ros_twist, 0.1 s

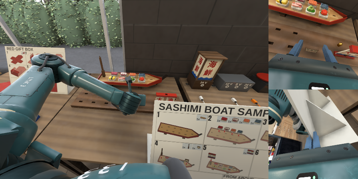R 337 -363 907, -47 77 -44, 83 21 -51, 3. L 473 158 846, 75 19 -63, 25 -97 0, 68. Base. Head 20 40. Camera 110 29 1221, 73 26 -64, 34 -94 0

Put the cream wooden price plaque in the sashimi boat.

right_twist: {linear: {x: 0.000, y: 0.000, z: 0.000}, angular: {x: 0.00, y: 0.00, z: 0.00}}
right_gripper: {position: 0.000}
left_twist: {linear: {x: 0.009, y: 0.002, z: -0.055}, angular: {x: 0.00, y: 0.00, z: 0.00}}
left_gripper: {position: 0.068}
cmd_vel: {linear: {x: 0.000, y: 0.000}, angular: {z: 0.00}}
head: {pan: 0.00, tilt: 0.00}
